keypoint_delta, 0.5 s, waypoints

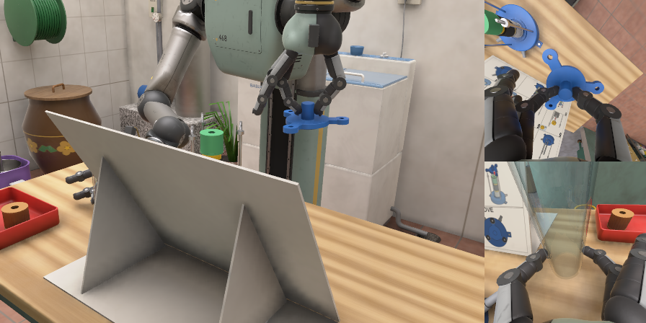R -248 400 822, -36 35 -87, -92 -1 38, 55, tips 0 -37 145, 23 103 129, 0 35 147, -23 103 129. L 112 180 742, 1 100 1, 99 -1 -11, 15, tips 0 18 144, 23 -77 145, 0 -15 146, -23 -81 144. Camera 438, 1 35 94, 100 -2 0

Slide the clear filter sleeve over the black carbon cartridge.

R499485502485501507520501492t500524494i500488510m500465489r500487510 L500500500486500502515499498t500483493i500500500m500531483r500500500
